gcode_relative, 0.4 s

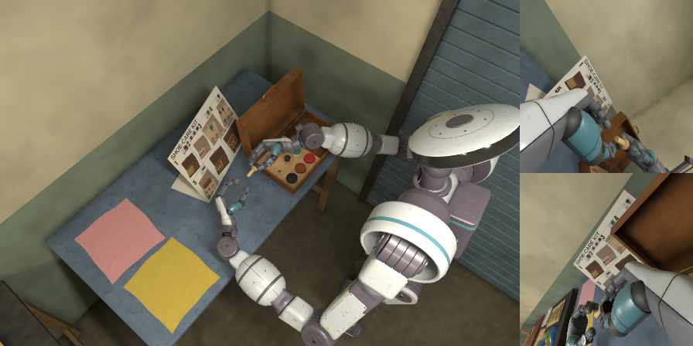R 617 27 215, 4 98 -17, 93 -10 -34, 19, tips 22 38 153, 30 79 154, 5 77 154. L 623 132 192, -6 -99 9, -99 5 -12, 30, tips 22 -33 153, 30 -83 155, 5 -83 155. Base. Camera 105 748 1608, 30 -43 -85, -83 -56 0

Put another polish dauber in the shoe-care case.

T1 G91 G1 X-4.7 Y-22.4 Z-11.1 A-13.9 B1.4 C4.7 S4.5
T1 M100 (middle) 0.8 -1.0 0.0
T2 G91 G1 X-13.5 Y45.7 Z-14.1 A15.3 B0.2 C1.1 S49.9
T2 M100 (thumb) -0.1 5.5 0.0
T2 M100 (index) 0.3 -6.2 0.0
T2 M100 (middle) 0.0 -5.7 0.0
